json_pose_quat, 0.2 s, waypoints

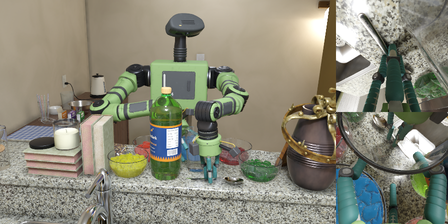R 525 77 62, 65 50 -57, 75 -32 58, 88. L 615 145 14, -4 10 -99, -100 7 4, 20. Camera 1544 96 491, -96 -10 -27, -10 99 1
{"right": {"position": [0.525, 0.077, 0.062], "rotation": [0.027, 0.667, 0.584, 0.462], "gripper": 0.088}, "left": {"position": [0.615, 0.145, 0.014], "rotation": [0.020, -0.682, 0.730, 0.049], "gripper": 0.020}}

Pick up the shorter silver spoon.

{"right": {"position": [0.527, 0.078, 0.061], "rotation": [0.031, 0.667, 0.586, 0.460], "gripper": 0.082}, "left": {"position": [0.617, 0.147, 0.011], "rotation": [0.020, -0.680, 0.732, 0.050], "gripper": 0.000}}
